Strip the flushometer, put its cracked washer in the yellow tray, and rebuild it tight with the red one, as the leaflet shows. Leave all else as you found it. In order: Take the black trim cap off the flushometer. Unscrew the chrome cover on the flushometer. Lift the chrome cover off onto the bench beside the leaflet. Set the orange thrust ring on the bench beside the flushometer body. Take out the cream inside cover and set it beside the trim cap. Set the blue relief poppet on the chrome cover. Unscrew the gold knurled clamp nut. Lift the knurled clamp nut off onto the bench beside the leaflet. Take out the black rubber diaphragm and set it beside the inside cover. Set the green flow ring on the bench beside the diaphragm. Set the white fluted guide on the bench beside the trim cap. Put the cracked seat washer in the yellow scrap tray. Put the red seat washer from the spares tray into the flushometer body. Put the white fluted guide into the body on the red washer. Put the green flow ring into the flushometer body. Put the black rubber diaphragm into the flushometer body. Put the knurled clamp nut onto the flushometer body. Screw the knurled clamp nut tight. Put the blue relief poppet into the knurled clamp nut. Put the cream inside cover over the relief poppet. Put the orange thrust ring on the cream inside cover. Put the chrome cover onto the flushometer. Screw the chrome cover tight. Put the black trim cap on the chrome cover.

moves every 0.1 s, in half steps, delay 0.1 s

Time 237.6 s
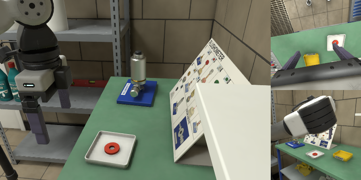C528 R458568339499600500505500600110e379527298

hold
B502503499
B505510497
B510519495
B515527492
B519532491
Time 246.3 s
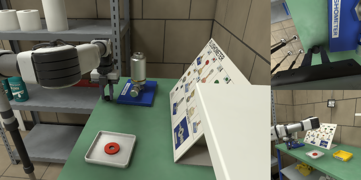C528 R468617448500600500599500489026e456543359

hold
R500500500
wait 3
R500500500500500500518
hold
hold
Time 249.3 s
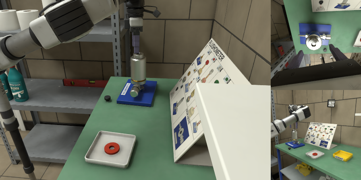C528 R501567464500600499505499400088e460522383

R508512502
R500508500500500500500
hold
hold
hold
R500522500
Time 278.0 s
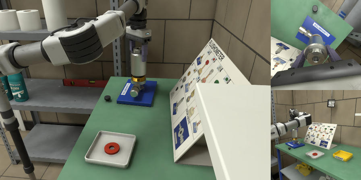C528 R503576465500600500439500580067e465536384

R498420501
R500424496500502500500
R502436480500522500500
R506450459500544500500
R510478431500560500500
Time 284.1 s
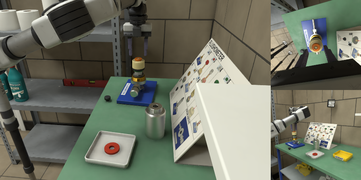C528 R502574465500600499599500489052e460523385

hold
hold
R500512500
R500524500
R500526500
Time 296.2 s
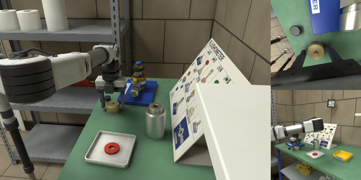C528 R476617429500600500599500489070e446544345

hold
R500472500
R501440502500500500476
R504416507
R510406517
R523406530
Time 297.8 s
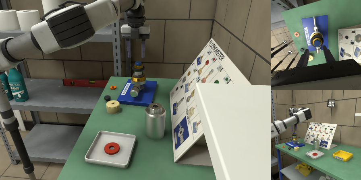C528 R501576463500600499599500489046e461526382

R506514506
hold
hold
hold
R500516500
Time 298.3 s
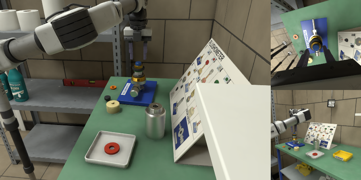C528 R502578465500600500599500489046e462527384

R500530500
R502532499
R500522500
R500510500
hold
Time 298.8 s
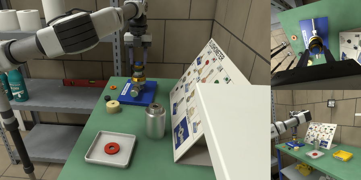C528 R502584465500600500599500489046e463530383

R500500500
R500500500500500500468
hold
hold
hold
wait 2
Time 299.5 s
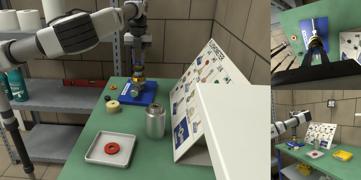C528 R502584465500600500599500489025e463530383

hold
hold
R500484500
R500466500
R498454501
R500452496
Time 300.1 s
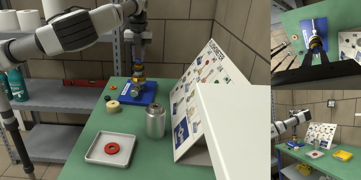C528 R502579465500600500599500489024e462529384

R504458472
R510468443
R514480412
R516490395
R519498388
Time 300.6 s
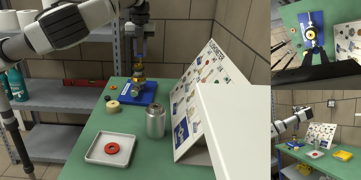C528 R505571451500600500599500489024e459525376

R519502388
R519506388
R519508388497500499500
R519510388
R519514388
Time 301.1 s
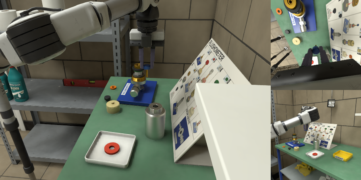C528 R510572421500600500599500489024e450527357

R519518388
R517522394
R515528416
R511530444
R504524472
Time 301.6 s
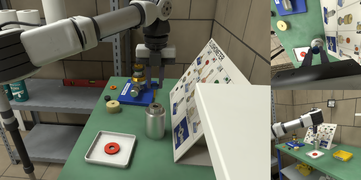C528 R514577396500600500599500489024e441531344

R501514490
hold
R501502502
hold
hold
hold
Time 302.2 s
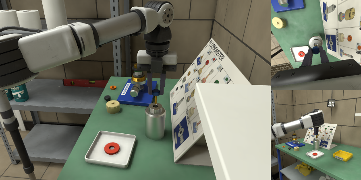C528 R515581392500600499599500489024e440533342

R500514500
R500530500
R500532500
R500524500
R500512500
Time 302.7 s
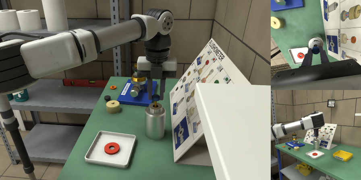C528 R515586392500600499599500489024e441535341

hold
hold
R500500500500500500518
hold
hold
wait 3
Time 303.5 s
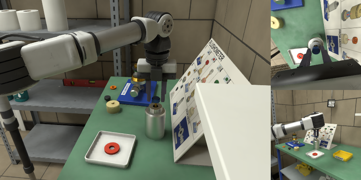C528 R515587392500600499599500489039e441536341

hold
hold
hold
R500486500
R499474505500502500516
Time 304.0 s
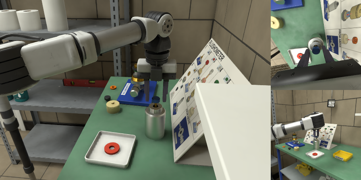C528 R515587392500600499599500489042e441536341

R494466529500518500500
R490466557500538500500
R486470585500552500500
R482478602502558499500
R480484610503560501500
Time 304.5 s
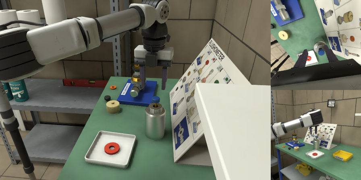C528 R513579403500600499594500466058e443530346

R481488612501562502500
R482492614501562502500
R481494612502562499500e534484564
R481496612502564499500e538506563
R481500612503564501500e540510569
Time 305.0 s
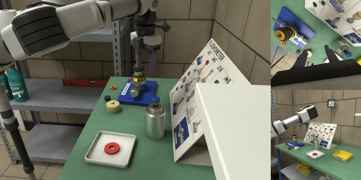C528 R508576433500600499560499420058e452524362

R483506611501562502500e532498576
R483510606500560500500e526490578
R485518587502550499500
R490522557502538499500
R496520528500520500500
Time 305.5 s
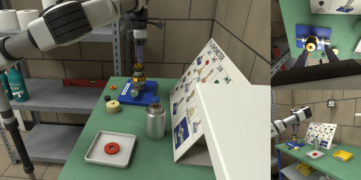C528 R503578461500600499510499401058e460524382

R499514510
hold
hold
hold
R500514500
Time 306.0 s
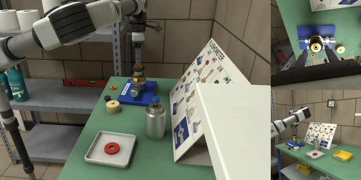C528 R502581465500600499501499400058e461524384

R500528500
R500530500
R500522500
hold
hold
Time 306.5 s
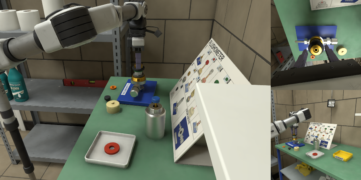C528 R502587465500600499501499400058e462527384

R500500500500502500468
hold
hold
hold
hold
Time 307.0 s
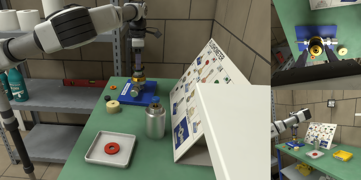C528 R502587465500600499501499400050e462527384

hold
hold
hold
R500500500500484500500
R500500500500466500500
R503500501500446500500
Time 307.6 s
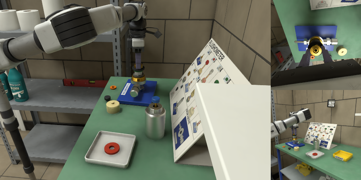C528 R502587465500600499502499400036e462527384

R501500502500430500500
R501500502500410500500
R501500502500396500500
R501500502499388498500
R501500502499388498500
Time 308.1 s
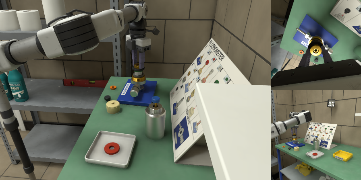C528 R502587465500600500569500427036e463531383

R501500502499388498500
R501500502499386498500
R501498502499386498500
R501498502501388497500
R501498502501388497500
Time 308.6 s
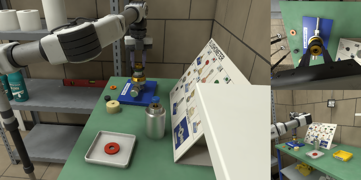C528 R502587465499600499597501523036e465536383

R501498502501388497500
R500498500501388497500
R500498500501388497500
R500498500501388497500
R500498500499388498500
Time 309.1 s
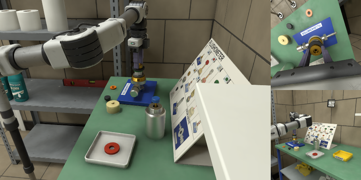C528 R502587465499600499530501595036e465540383

R500498500499388498500
R500498500499396498500
R500498500499434498500
R499498498500474500500
hold
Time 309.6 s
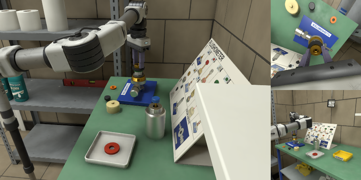C528 R502587465500600500446500584036e466542383

hold
R499498498500502500514
hold
hold
R500500500
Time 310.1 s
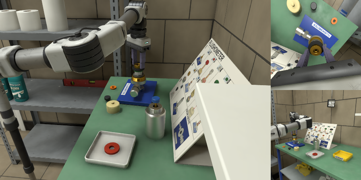C528 R502587465500600500442500582050e466543383

R501502502500502500500
R500502500500516500500
R500500500500536500500
R500500500500568500500
R500500500500596500500
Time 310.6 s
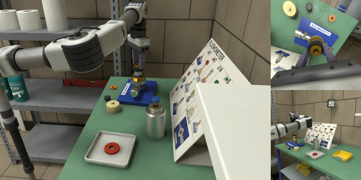C528 R502587465500600500459500591050e466542383

R500500500501608502500
R500500500503610501500
R500500500503612501500e499496498
R500500500501612502500
R500502500501610502500
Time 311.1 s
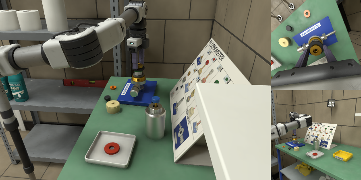C528 R502587465500600500555500584050e465539383

R500500500500610500500
R500500500500612500500
R500500500501612502500
R500500500501610502500
R500500500502610499500
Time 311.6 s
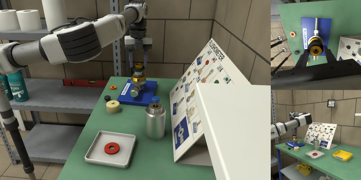C528 R502587465500600500600500496050e464536383

R498500501502612499500
R498500501501612502500
R500498500501610502500
R500500500501610502500
R500500500500612500500
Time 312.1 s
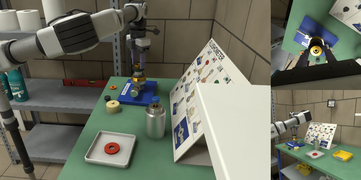C528 R502587465500600500548500412050e463530383

R500500500500612500500
R500500500500610500500e499500498
R500500500501610502500e503512498
R500502500501612502500
R500500500500612500500e499498498
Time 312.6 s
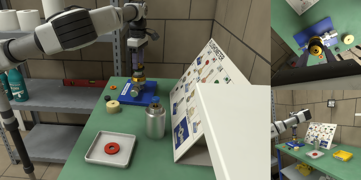C528 R502587465500600500449500414050e462528384

R500498500500610500500e501506497
R502500499501604502500
R502500499500566500500
R498500501500524500500
hold
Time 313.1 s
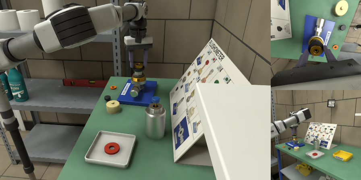C528 R502587465500600499403500478050e462526384

R500500500500500500476
hold
hold
hold
hold
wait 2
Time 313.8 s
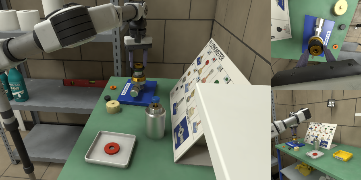C528 R502587465500600499402500478040e462526384

hold
R500500500500492500500
R500500500500456500500
R500500500500416500500
R500500500500398500500
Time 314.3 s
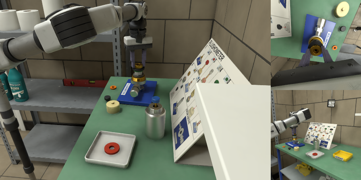C528 R502587465500600500406500465037e462527384

R500500500499394498500
R500500500499394498500
R500500500499394498500
R500500500500394500500
R500500500500394500500
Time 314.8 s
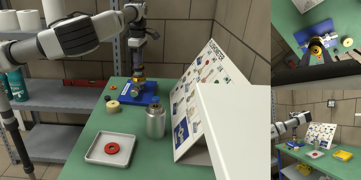C528 R502587465500600500476500403037e463532383

R500500500499394498500
R500500500499392498500
R500498500499392498500
R500498500499394498500
R500498500499394498500
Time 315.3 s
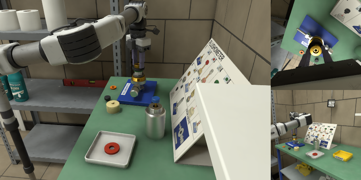C528 R502587465500600500568500427037e464537383

R500498500498394497500
R500498500498394497500e505516504
R500498500499394498500
R500500500499392498500
R500500500499392498500
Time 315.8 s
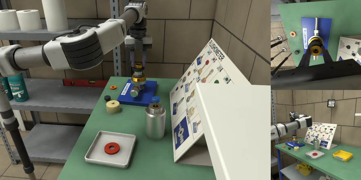C528 R502587465500600500600500506037e465541383

R500498500499394498500
R500498500499394498500
R500498500500394500500
R500498500500394500500
R500498500499394498500
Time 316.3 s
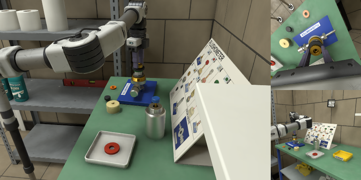C528 R502587465500600500541500591036e466543383

R500498500499394498500e498494497
R500500500499394498500e497482499
R500500500497400499500
R499500498497436499500
hold
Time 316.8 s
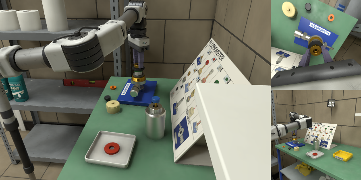C528 R502586465500600500455500590036e466542383

hold
hold
R500500500500500500513
hold
hold
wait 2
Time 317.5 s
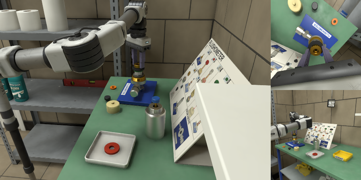C528 R502586465500600500439500579047e466542383

hold
R500500500500508500500
R500500500500524500500
R500500500500552500500
R500500500500584500500
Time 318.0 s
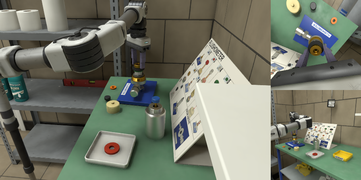C528 R502586465500600500446500584049e466542383

R500500500501604502500
R500500500501610502500
R500500500501612502500
R500500500502612499500
R500500500502612499500
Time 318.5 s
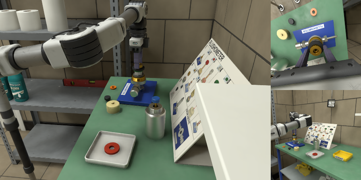C528 R502586465500600499534501594049e465539383

R500500500501612502500
R500500500501612502500
R500500500501612502500
R500498500502612499500
R500500500500612500500
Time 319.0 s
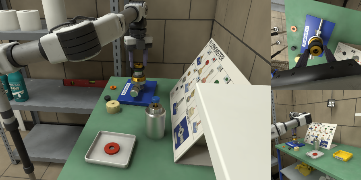C528 R502586465500600500598500519049e464534383

R500500500501612502500
R500500500503612501500e497488499
R499500498500612500500
R500500500500612500500
R501500502500612500500
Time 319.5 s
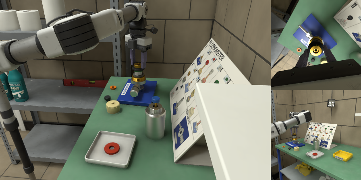C528 R502586465500600499566500425049e463530383

R500502500501610502500
R500500500503610501500e501504497
R499500498502612499500
R500500500500612500500e498496501
R500498500501612502500e503508501
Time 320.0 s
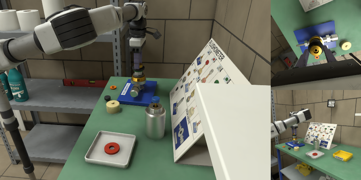C528 R502587465500600500469500405049e462527383

R498500501501612502500
R500502500501612502500e497490502
R500498500500586500500
R500500500500542500500
R500500500500512500500
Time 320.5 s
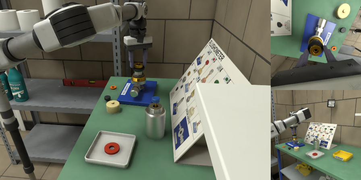C528 R502586465500600500404500472049e461525384

hold
R500500500500500500476
hold
hold
hold
hold
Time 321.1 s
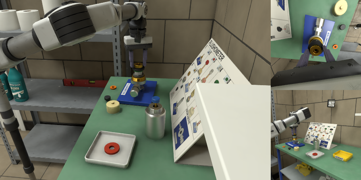C528 R502586465500600500403500478038e461525384

hold
R500500500500476500500
R500500500500434500500
R500500500500404500500
R500498500499394498500
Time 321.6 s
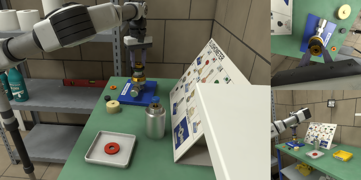C528 R502586465500600500410500457037e462526384

R500498500499394498500
R500498500499394498500
R500498500499394498500
R500498500499394498500
R500498500499394498500
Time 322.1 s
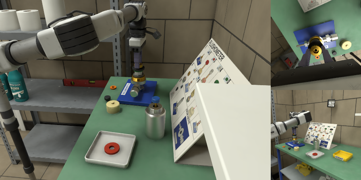C528 R502586465500600500486500401037e463532383

R500498500499394498500
R500498500497392499500
R500498500497392499500
R500498500499394498500
R500498500499394498500
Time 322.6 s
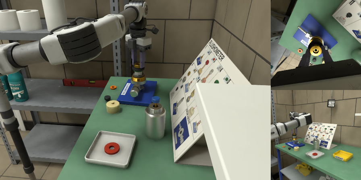C528 R502586465500600500569500427037e464536383

R500498500499394498500
R500498500499394498500
R500498500499394498500
R500498500501392497500
R500498500501392497500
